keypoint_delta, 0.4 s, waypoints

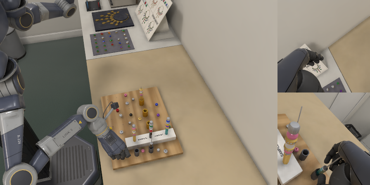R -85 896 471, 13 99 9, 69 -3 -73, 14, tips 17 26 107, 17 68 108, 6 43 74, -9 41 66, -22 39 59. L -156 557 1147, 0 100 0, -97 0 -23, 96, tips 15 12 123, 21 -106 124, 4 -106 125, -13 -107 122, -28 -104 102. Base. Camera 974, -1 74 67, 100 1 0

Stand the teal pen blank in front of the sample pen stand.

R500500500505499494495500506t501505500i501492500m500500499r500500500l500500500 L500500500 B500500500
